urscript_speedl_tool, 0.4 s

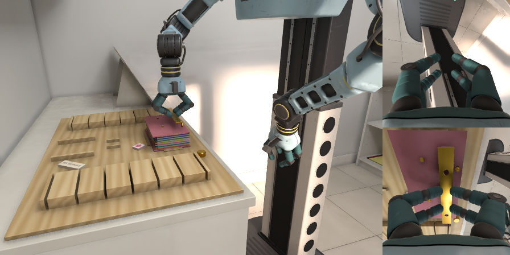R -63 264 814, 0 100 0, 95 0 31, 10, tips 19 -13 109, 19 13 109, -19 13 109, -19 -13 109. L 275 380 758, 11 88 45, -62 -29 72, 19, tips 19 18 131, 19 -18 131, -19 -18 131, -19 18 131. Base. Camera 1140, -1 34 94, 100 2 0

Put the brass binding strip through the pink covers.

speedl(in_tool([0.001, 0.016, 0.001, 0.00, 0.00, 0.00]), a=5) # right
rq_move(255) # right
set_thumb([0.000, 0.000, 0.000]) # right
set_index([0.000, 0.000, 0.000]) # right
set_middle([0.000, 0.000, 0.000]) # right
set_ring([0.000, 0.000, 0.000]) # right
speedl(in_tool([0.000, 0.000, 0.000, 0.00, 0.00, 0.00]), a=5) # left
rq_move(210) # left
set_thumb([0.000, 0.000, 0.000]) # left
set_index([0.000, 0.000, 0.000]) # left
set_middle([0.000, 0.000, 0.000]) # left
set_ring([0.000, 0.000, 0.000]) # left
set_base([0.000, 0.000, 0.000])
